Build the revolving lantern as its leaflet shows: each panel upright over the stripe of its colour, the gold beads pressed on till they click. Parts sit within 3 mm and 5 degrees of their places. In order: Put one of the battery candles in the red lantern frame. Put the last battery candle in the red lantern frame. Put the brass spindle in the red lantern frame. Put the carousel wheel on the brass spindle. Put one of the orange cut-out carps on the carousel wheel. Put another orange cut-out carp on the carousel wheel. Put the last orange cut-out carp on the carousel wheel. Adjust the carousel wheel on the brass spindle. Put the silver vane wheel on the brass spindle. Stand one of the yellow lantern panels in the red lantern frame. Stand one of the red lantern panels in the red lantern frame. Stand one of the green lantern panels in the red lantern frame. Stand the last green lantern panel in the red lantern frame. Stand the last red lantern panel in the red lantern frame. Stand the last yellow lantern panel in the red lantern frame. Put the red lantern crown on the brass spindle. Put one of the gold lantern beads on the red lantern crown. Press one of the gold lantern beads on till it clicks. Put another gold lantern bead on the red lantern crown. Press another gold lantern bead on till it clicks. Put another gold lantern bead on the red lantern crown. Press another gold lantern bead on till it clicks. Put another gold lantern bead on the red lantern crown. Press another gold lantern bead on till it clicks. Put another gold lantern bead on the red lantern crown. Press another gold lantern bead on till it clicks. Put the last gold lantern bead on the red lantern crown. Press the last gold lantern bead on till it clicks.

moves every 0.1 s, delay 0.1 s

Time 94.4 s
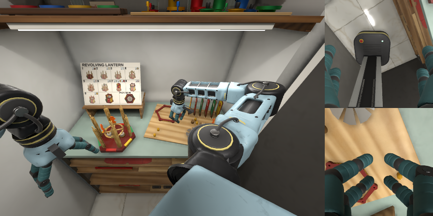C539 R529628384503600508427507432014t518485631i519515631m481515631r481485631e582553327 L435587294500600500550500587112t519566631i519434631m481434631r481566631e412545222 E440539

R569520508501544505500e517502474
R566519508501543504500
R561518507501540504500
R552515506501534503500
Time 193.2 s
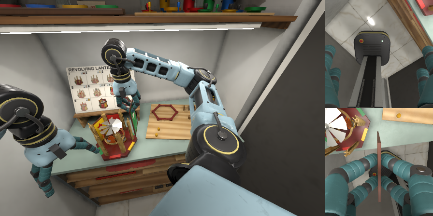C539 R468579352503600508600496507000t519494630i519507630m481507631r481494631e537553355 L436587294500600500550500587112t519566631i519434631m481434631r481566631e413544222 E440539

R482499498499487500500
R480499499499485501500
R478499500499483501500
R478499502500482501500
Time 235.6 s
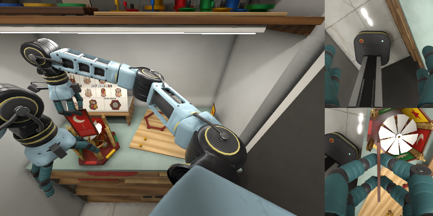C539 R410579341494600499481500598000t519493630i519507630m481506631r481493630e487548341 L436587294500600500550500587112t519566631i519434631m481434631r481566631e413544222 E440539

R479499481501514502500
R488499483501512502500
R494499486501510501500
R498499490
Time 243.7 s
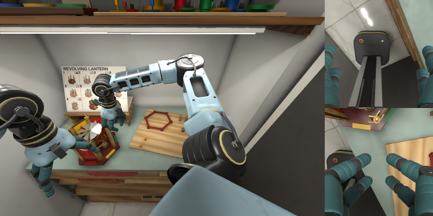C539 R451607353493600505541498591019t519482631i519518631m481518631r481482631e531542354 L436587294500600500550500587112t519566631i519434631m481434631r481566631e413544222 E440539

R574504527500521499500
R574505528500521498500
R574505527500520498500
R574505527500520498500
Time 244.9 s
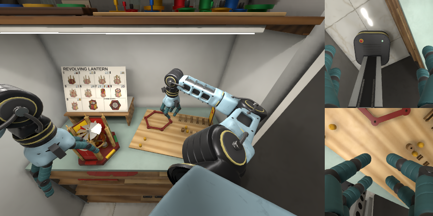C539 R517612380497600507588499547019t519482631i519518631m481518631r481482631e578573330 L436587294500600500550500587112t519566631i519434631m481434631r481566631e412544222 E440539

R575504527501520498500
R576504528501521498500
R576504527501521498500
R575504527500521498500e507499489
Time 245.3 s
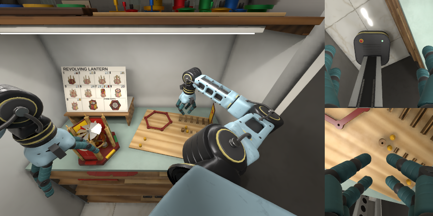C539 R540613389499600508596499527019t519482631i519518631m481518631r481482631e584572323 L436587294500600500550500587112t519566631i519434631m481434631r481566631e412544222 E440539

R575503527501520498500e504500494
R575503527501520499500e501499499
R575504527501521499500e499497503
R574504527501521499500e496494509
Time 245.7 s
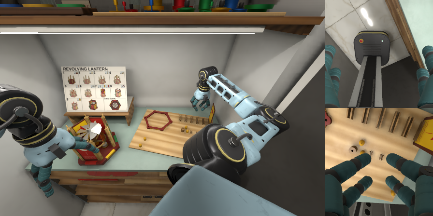C539 R562615398501600508600498505019t519482631i519518631m481518631r481482631e584572321 L436587294500600500550500587112t519566631i519434631m481434631r481566631e412544222 E440539

R571504525501520498500e494491514
R567504523501518498500e491492518
R555504519501515498500
R542506514501512499500
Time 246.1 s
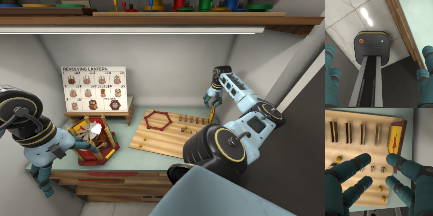C539 R583616406503600507599498485019t519482631i519518631m481518631r481482631e582570325 L435587294500600500550500587112t519566631i519434631m481434631r481566631e412544222 E440539

R527505508
hold
hold
hold
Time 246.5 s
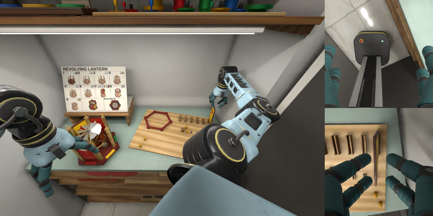C539 R589618408504600507598498479019t519482631i519518631m481518631r481482631e580569328 L435587294500600500550500587112t519566631i519434631m481434631r481566631e412544222 E440539

hold
hold
R498503500500500499500
R496507500
R495512501
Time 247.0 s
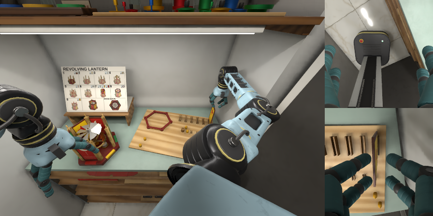C539 R589618408505600507598497479019t519482631i519518631m481518631r481482631e580569328 L435587294500600500550500587112t519566631i519434631m481434631r481566631e412544222 E440539

R496516500
R498517499
R499516499
R500511498
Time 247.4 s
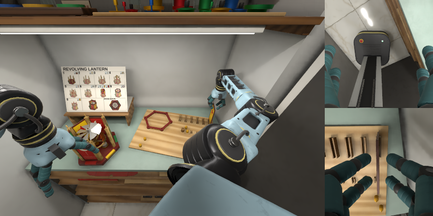C539 R588623409505600507598496479019t519482631i519518631m481518631r481482631e580570328 L435587294500600500550500587112t519566631i519434631m481434631r481566631e412544222 E440539

hold
hold
hold
hold
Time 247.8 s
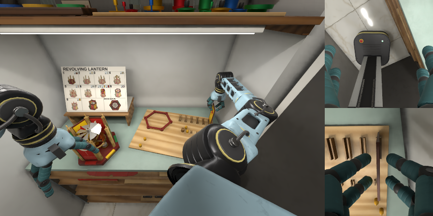C539 R588626409505600507598496479019t519482631i519518631m481518631r481482631e580570328 L435587294500600500550500587112t519566631i519434631m481434631r481566631e412544222 E440539

Rt500504500i500496500m500495500r500504500
hold
hold
Rt500504500i500496500m500495500r500504500
Rm500495500r500504500
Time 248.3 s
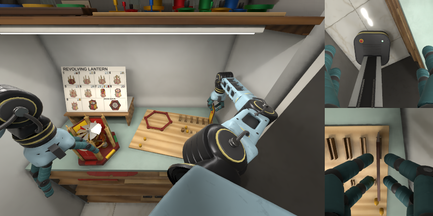C539 R588626409505600507598496479012t519486631i519514631m481513631r481486631e580570328 L435587294500600500550500587112t519566631i519434631m481434631r481566631e412544222 E440539

Rt500504500i500496500m500495500r500504500
Rt500504500i500496500m500495500r500504500
Rt500504500m500495500r500504500
Rt500502500i500496500m500499500r500504500
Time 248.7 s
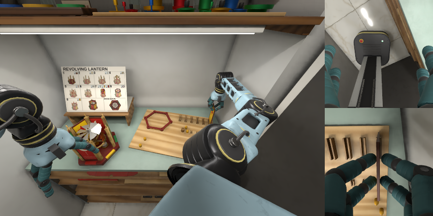C539 R588626409505600507598496479003t519491631i519510631m481508631r481490631e580570328 L435587294500600500550500587112t519566631i519434631m481434631r481566631e412544222 E440539

Rt500499500m500500499r500499500
Rt500504498i500495498m500492496r500506497
Rt500514493i500481489m500476487r500521488
Rt500523487i500469479m500466477r500533478
Rt500525485i500466475m500463473r500536474
R500495499m500464473
R500489499
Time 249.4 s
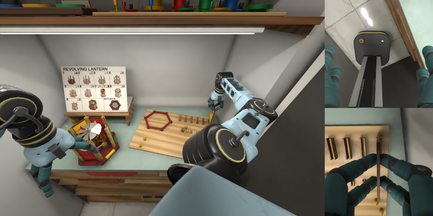C539 R588626409505600507598496479000t519493630i519507630m481506630r481493630e580570328 L435587294500600500550500587112t519566631i519434631m481434631r481566631e412544222 E440539

R500480499
R500471498e499496503
R500459498
R500447498
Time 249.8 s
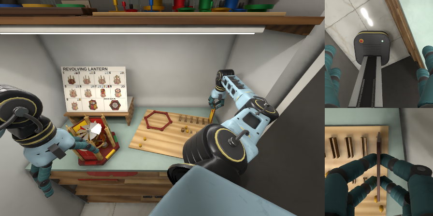C539 R588620409505600507598497479000t519493630i519507630m481506630r481493630e580569328 L435587294500600500550500587112t519566631i519434631m481434631r481566631e412544222 E440539

R500436498
R500429498e493480512
R500427498e491475514
R499430498e490470514 Le501500501
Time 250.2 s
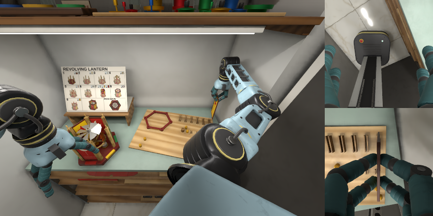C539 R588600409505600508598497479000t519493630i519507630m481506630r481493630e579563331 L435587294500600500550500587112t519566631i519434631m481434631r481566631e412544222 E440539

R499439498e490467512 Le501499501
R498451498e491470509
R499466498e492479508
Re495487504
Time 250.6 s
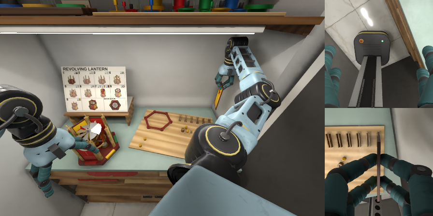C539 R588582409505600507598497479000t519493630i519507630m481506630r481493630e577553334 L435587294500600500550500587112t519566631i519434631m481434631r481566631e412544222 E440539

hold
hold
hold
hold
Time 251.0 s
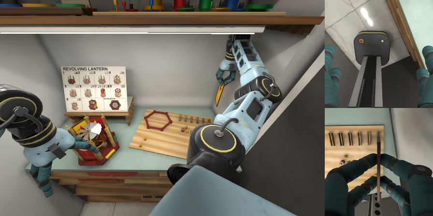C539 R588579409505600507598497479000t519493630i519507630m481506630r481493630e576552334 L435587294500600500550500587112t519566631i519434631m481434631r481566631e412544222 E440539

R493498495500497500500
R486498491500493501500e507498492
R479498487500489501500e512495485
R476498483500487502500e514493483
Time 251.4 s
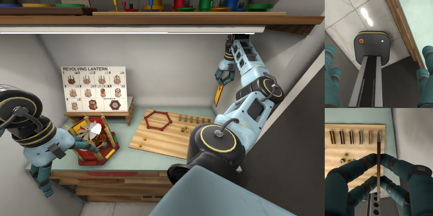C539 R585578407505600508599497485000t519493630i519507630m481506630r481493630e578552331 L435587294500600500550500587112t519566631i519434631m481434631r481566631e412544222 E440539

R471499481500484502500e514491481
R466499479500482502500e513489481
R460499476499479502500e512486480
R454499474499477502500e510480480
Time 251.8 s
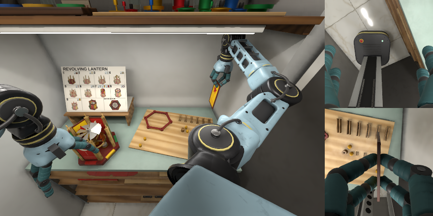C539 R575578402502600508600497503000t519493630i519507630m481506630r481493630e583548325 L435587294500600500550500587112t519566631i519434631m481434631r481566631e412544222 E440539

R447499470499474502500e508477481
R442500467499472501500
R436500464499469501500
R433500463499467501500
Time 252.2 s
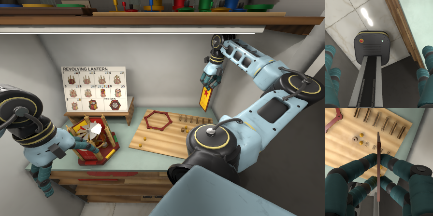C539 R558578393500600508595497531000t519493630i519507630m481506630r481493630e586543320 L435587294500600500550500587112t519566631i519434631m481434631r481566631e412544222 E440539

R431499462499465501500
R430499462499465502500
R429499461499464502500
R429499461499464501500e490509520
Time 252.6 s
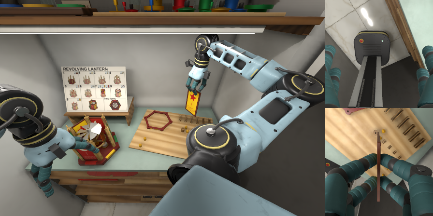C539 R536579382497600507578498563000t519493630i519507630m481506630r481493630e585543321 L436587294500600500550500587112t519566631i519434631m481434631r481566631e412544222 E440539

R429500461499464501500
R429499461499464501500
R429499462499464501500
R429499462499464501500
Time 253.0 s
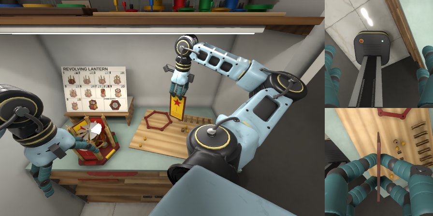C539 R514579370495600505548498588000t519493630i519507630m481506630r481493630e580546329 L436587294500600500550500587112t519566631i519434631m481434631r481566631e412544222 E440539

R429499463499463501500
R428500463499463501500
R427500464499463501500
R427500464499463501500
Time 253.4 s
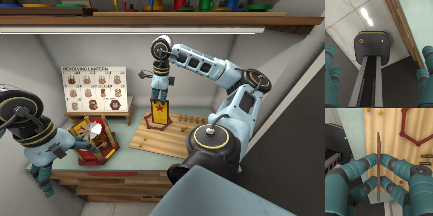C539 R492579359494600502511499599000t519493630i519507630m481506630r481493630e566550343 L436587294500600500550500587112t519566631i519434631m481434631r481566631e412544222 E440539

R426500466499463501500
R426499467500463501500t499523486i500466474m500465474r500535474e420521531 Le501500502
R425499469500462501500e418515523
R425499472500462501500e420506514
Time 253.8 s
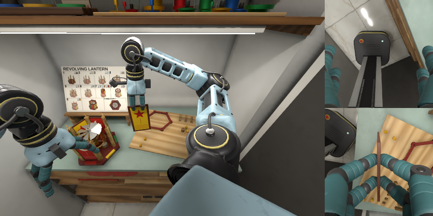C539 R470579349494600498472500596000t518493630i519507630m481506630r481493630e542557354 L436587294500600500550500587112t519566631i519434631m481434631r481566631e413544222 E440539

R424499476500462501500e423496506 Le500500500
R423499480500462501500e427486499 Le500500500
R424499487500463501500e432479493
R427499493501465502500e437476488
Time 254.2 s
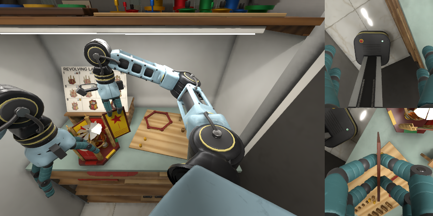C539 R446579343496600495436501576000t518493630i519507630m481506630r481493630e518555355 L436587294500600500550500587112t519566631i519434631m481434631r481566631e413544222 E440539

R437499500501470502500e448479486
R449499504501476502500e456483485
R463499506501482502500
R474499506501488502500
